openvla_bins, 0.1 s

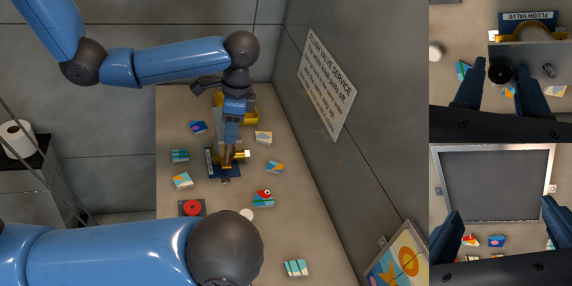R -3 265 482, -6 72 69, -29 -68 68, 94. L 40 -25 834, -6 72 69, 9 -68 73, 37. Base. Camera 722, 6 -72 -69

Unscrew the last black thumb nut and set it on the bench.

128 128 128 128 128 128 255 128 128 128 125 159 157 99 128 128 128
